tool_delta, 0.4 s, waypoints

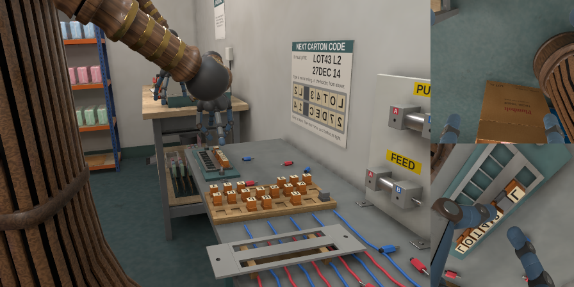R -14 348 1230, 1 100 1, 99 -1 15, 26, tips 0 -23 179, 144 0 159, 0 23 179, -144 0 160. L -213 249 1605, 0 100 0, 93 0 -37, 195, tips 0 110 179, 110 0 179, 0 -110 179, -110 0 179. Base. Camera 1271, -1 30 96, 100 5 0

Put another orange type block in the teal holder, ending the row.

R381493496502499449500t500500499i501500499m500500500r498500498 L499500500500500500500
